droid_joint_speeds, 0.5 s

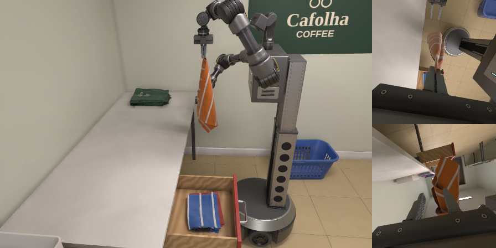R joints 67 49 -114 95 6 40 53, 456 -139 949, -4 98 -22, -100 -4 0, 42. L joints 150 6 -110 96 -70 58 -91, 420 54 1372, 0 0 -100, -100 0 0, 2. Torso joints 826. Base. Camera 265 1600 1723, 16 -87 -46, -99 -16 -4

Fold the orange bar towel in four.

[-0.11, -0.32, 0.15, -0.25, 0.18, 0.15, 0.18, 0.66, 0.00, 0.00, 0.00, 0.00, 0.00, 0.00, 0.00, 1.00, -0.001, 0.000, 0.000, 0.000]
